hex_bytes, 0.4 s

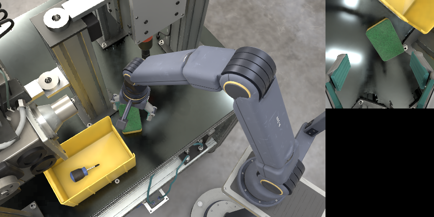R -64 870 340, -9 99 -4, -95 -8 29, 89. Camera 1008, 2 93 37, 100 -3 0

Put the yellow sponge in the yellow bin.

74F87A89E86D7C849112B
